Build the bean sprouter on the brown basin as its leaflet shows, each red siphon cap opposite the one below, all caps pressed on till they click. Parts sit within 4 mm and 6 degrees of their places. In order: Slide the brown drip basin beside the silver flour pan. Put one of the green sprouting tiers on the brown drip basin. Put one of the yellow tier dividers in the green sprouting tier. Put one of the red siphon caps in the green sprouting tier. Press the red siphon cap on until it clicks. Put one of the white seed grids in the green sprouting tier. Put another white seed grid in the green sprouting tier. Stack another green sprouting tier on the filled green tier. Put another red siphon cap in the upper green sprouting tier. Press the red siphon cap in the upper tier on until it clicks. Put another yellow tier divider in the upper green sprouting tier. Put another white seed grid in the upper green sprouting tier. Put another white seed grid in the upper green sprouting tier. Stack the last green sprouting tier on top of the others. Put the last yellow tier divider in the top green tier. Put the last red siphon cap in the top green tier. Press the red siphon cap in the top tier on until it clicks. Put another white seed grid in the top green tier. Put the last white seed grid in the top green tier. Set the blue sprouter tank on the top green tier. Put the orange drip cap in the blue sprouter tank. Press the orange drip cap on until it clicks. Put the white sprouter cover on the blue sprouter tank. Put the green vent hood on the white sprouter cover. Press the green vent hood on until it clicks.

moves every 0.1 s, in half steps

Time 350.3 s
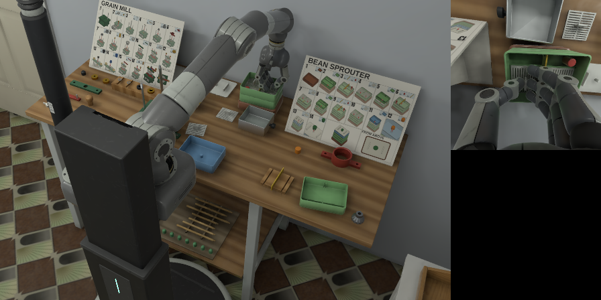C544 R551789638499600500408499539001t500486676i530510678m500511679r470511678e510687555

Ri500496500m500500499r500496500
Rt500503499i500501500m500498499r500501500
Rt500507498i500501500m500497499r500500499
Rt500510497i500500499m500495499r500499499
Ri500498499m500494498
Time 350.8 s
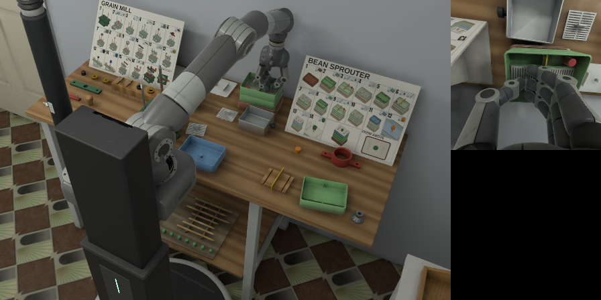C544 R551789638499600500408499539000t500487676i530509678m500511679r470509677e510687555

R498498500i500497499
R498494500m500493497
R500492502r500499500
R502490502m500492497
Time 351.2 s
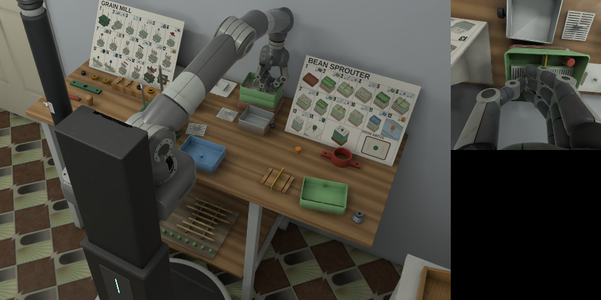C544 R551788639499600501408499539000t500489676i530506677m500512679r470508677e509686555

R502492502498500500500
R502492500
R500496500
hold
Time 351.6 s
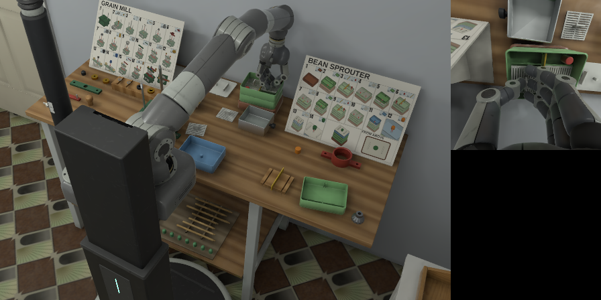C544 R551787639499600500408499539000t500489676i530506677m500512679r470507677e509687555

R500500500
hold
hold
R500500498505498497500
R503500496507494493500
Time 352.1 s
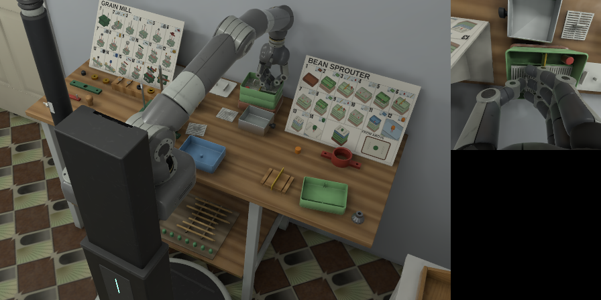C544 R551787639500600501408499539000t500489676i530506677m500512679r470507677e509685555

R503496496507494493500
R500498498507496493500e505478483
hold
R500502498
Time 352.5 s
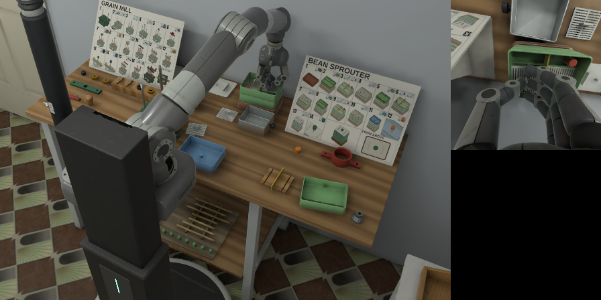C544 R551787638504600506407502536000t500489676i530506677m500512679r470507677e510681551

R500506500
R500510500m500491497r500499500
R500510500
R500508500
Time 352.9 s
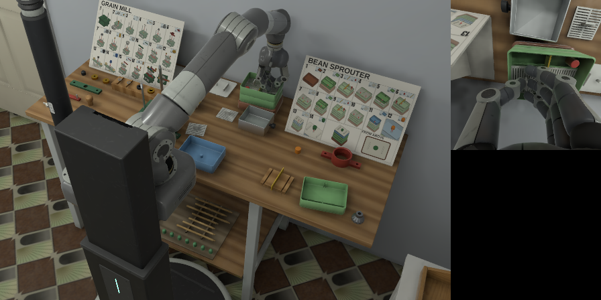C544 R551789638504600506407502536000t500489676i530506677m500512679r470507677e510682552

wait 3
Rt500503499m500495498
Rt500500499m500499500
Rt500498500i500502500m500502500r500502500
Rt500497500i500503500m500503500r500503500
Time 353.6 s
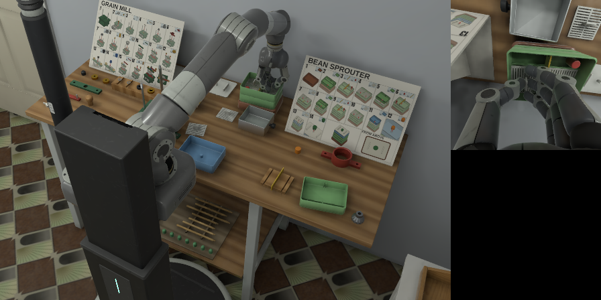C544 R551789638504600506407502536002t500488676i530506677m500512680r470507677e510682552

Rt500496500i500505500m500504500r500505500
hold
Ri500504501m500502500r500504501
Ri500503501m500500499r500503501
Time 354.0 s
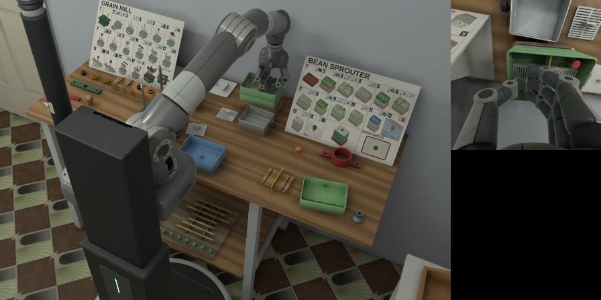C544 R551789638504600506407502536009t500484676i530511677m500516679r470511677e510682552

R498496500i500503501m500499499r500503501
R498488500
R500478500
R500470500
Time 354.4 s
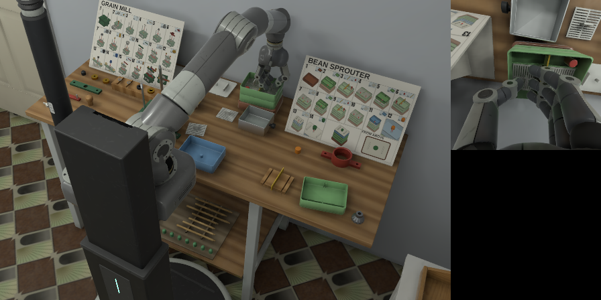C544 R551787638504600506407502536008t500484676i530513677m500515679r470514678e510681551

R500468500
R500470500
R500478500
hold
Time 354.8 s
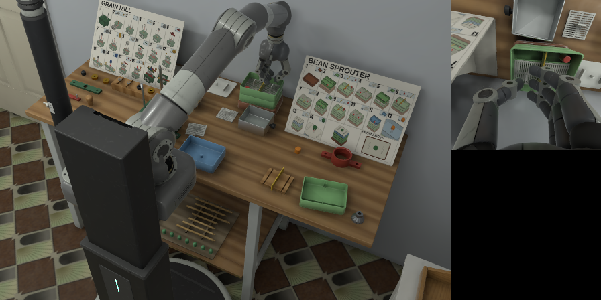C544 R551781638504600506407502536008t500484676i530513677m500515679r470514678e509678550

hold
hold
R508476479500508500500t500497500i500504500m500502499r500503500
R515454456500516500500
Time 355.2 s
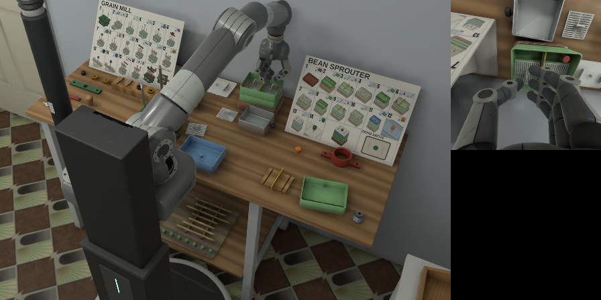C544 R551780638504600506407502537008t500484676i530514677m500515679r470514678e508676549

R527450422498528500500
R537466395496538501500m500501500
R541478384498544502500
R542488380498546502500
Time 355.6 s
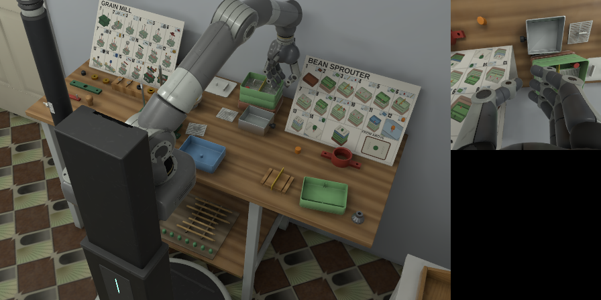C544 R559770616506600503421502561013t500481676i530517678m500517678r470517678e508662536

R541506382496544501500
R541526384495544503500
R541536382497544504500
R542534380498544502500
